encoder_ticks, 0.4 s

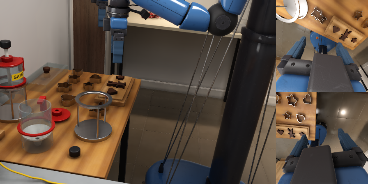R joints 6 11 103 0 -114 -6, 485 -264 231, 0 1 -100, 0 -100 -1, 94. L joints -15 5 106 0 -111 15, 444 113 207, 0 1 -100, 0 -100 -1, 94. Torso joints 845. Base. Camera 521 1030 507, -16 -89 -42, -99 13 8
2118,2169,3224,2049,751,1978,94,1877,2104,3253,2047,788,2219,94,845,0,0,2048

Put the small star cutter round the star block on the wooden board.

2123,2166,3229,2050,750,1973,94,1872,2102,3258,2046,785,2224,94,845,14,61,2157
